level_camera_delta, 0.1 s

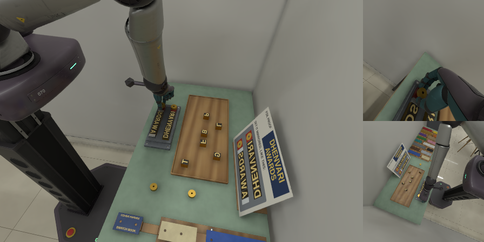R -83 559 620, 0 100 -1, 11 1 99, 22, tips 15 28 124, 24 64 125, 6 66 126, -10 40 66, -22 40 59. Base. Camera 610, 1 73 68, 100 -1 0

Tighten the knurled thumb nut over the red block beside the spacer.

R504499501501499500501t500498500i500496500m500500498r500500499l500500500 B500500500
